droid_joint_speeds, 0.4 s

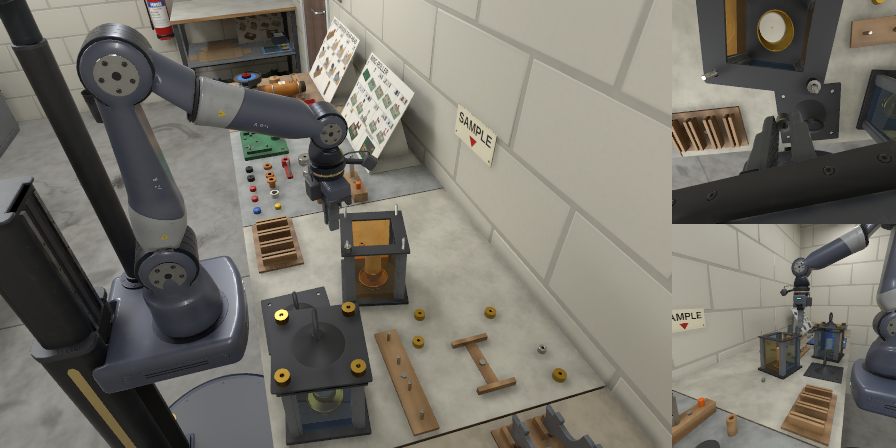R joints -4 10 102 0 68 -6, 395 25 1075, 0 0 -100, 18 -98 0, 15. Torso joints 535. Base. Camera 257 -685 1652, 16 76 -63, 97 -24 -5

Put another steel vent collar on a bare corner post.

[0.28, 0.56, -0.81, -0.01, 0.26, 0.08, 1.00, 0.000, 0.000, 0.000, 0.000]
